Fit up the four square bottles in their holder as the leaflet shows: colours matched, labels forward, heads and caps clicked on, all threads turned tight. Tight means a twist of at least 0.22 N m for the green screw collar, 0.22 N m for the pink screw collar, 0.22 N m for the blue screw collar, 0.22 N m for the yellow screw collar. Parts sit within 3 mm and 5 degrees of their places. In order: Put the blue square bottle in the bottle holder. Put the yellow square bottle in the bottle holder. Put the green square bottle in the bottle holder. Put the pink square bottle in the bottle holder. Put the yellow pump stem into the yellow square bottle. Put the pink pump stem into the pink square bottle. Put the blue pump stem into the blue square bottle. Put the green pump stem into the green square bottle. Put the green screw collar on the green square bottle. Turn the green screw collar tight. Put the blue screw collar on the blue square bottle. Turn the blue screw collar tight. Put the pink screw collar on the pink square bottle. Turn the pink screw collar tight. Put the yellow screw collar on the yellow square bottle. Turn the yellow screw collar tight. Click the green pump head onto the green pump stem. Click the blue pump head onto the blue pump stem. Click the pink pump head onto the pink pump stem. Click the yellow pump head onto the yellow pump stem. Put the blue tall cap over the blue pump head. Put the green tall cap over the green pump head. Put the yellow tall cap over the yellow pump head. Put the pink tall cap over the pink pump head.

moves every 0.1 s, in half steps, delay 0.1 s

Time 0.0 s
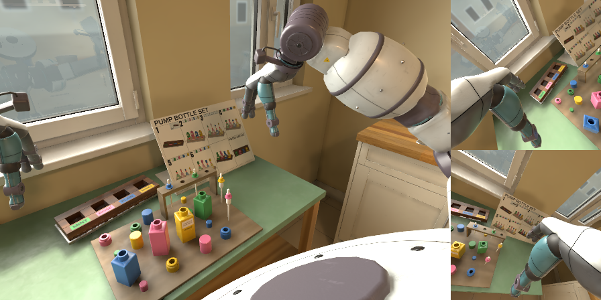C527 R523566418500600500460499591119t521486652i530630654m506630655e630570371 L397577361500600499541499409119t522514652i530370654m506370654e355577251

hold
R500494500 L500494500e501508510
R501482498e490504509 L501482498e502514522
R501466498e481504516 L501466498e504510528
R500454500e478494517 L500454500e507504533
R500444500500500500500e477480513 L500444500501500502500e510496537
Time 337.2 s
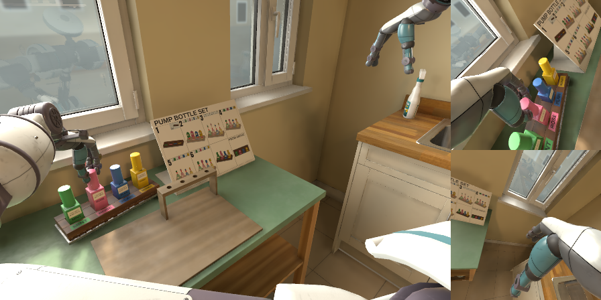C527 R625537459500600500475500597119t521486652i530630654m506630655e715554400 L391613424499600499507499400023t521464653i534419654m508422654e425565290

hold
L500500500t503474491m500511496
L500504500500502500500t501487497i499507498m500505498
L502508499500504500500t499500500i500500501m500501500
L501508498t500501500i500499500m500499500
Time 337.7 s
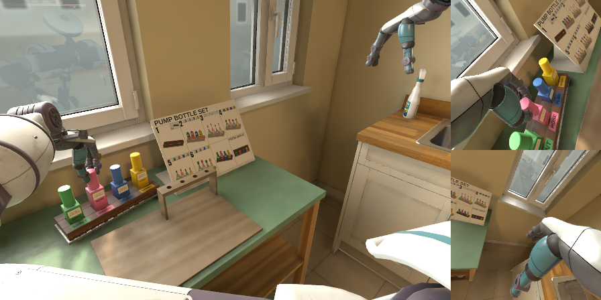C527 R625537459500600500475500597119t521486652i530630654m506630655e715554400 L391614424499600499507499400024t521464653i534419654m508421654e425565290

hold
Lt500500499i500499499m500499499
Lt500501500i500499500m500498500
L500494500t500505500i499495500m500494500
L500488500t500509500i499491500m500489500
L500472500501498502500t500510500i499489500m500489500e500486500
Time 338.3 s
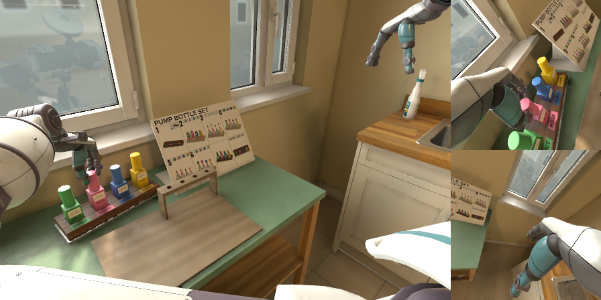C527 R625537459500600500475500597119t521486652i530630654m506630655e715554400 L391614423499600499505499400031t521468653i534416655m508417654e425566290

L502456499500496500500t501508500m501492500e500482500
L507434496i500497500e499480498
L515422487e500482494
L527412478
L538420465
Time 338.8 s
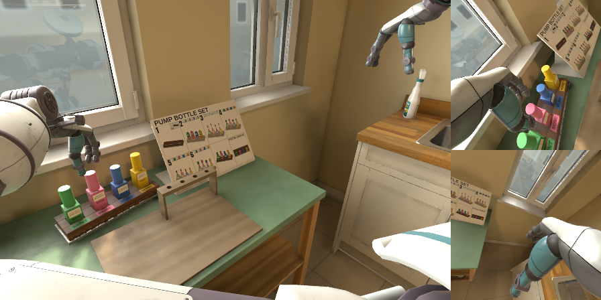C527 R625537459500600500475500597119t521486652i530630654m506630655e715554400 L392601422499600499507499400053t521479653i534405655m509406654e425562289

L545428460
L543436461
L536448471498500499500
L523466479
L512482490
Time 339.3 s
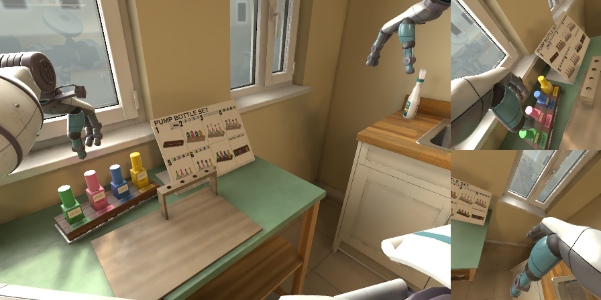C527 R625537459500600500475500597119t521486652i530630654m506630655e715554400 L402583413498600499507499400053t522479653i534405655m509406654e424559281

hold
hold
hold
hold
hold
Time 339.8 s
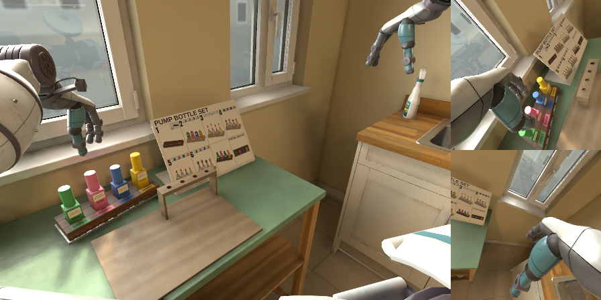C527 R625537459500600500475500597119t521486652i530630654m506630655e715554400 L404581412499600499507499400053t522479653i534405655m509406654e424559280

hold
hold
hold
hold
hold
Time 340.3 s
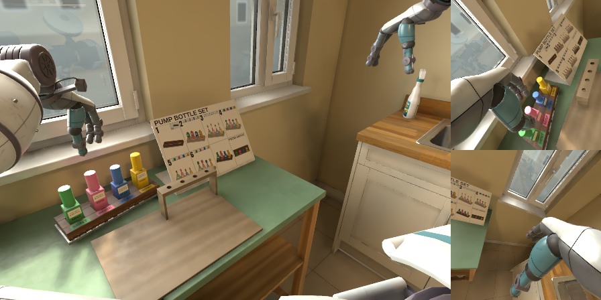C527 R625537459500600500475500597119t521486652i530630654m506630655e715554400 L404581412499600498507499400053t522479653i534405655m509406654e424559281

hold
hold
hold
hold
hold
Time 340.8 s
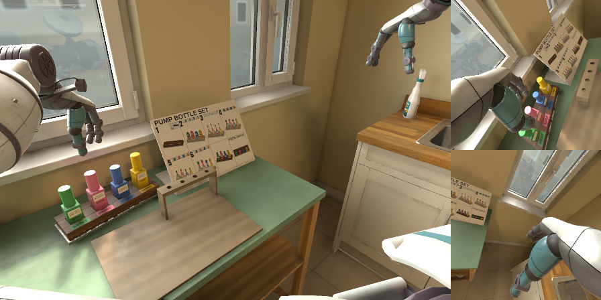C527 R625537459500600500475500597119t521486652i530630654m506630655e715554400 L404581412499600498507499400053t522479653i534405655m509406654e424559281

done
